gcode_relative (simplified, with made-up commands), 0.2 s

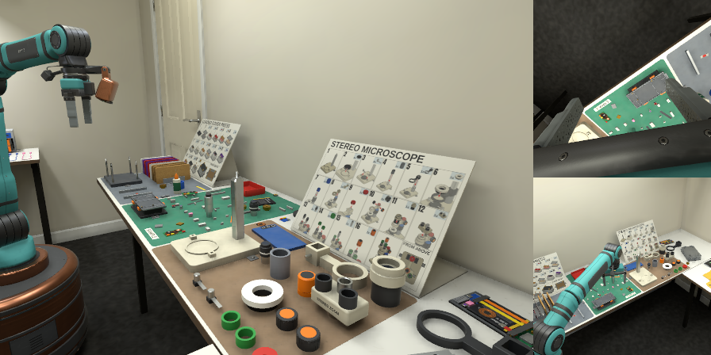R 538 -371 1098, 0 0 -100, 0 100 0, 110. Base. Camera 915 -1473 1182, 16 96 -24, 99 -17 0

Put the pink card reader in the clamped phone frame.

M100 (base) -3.0 -44.5 3.5
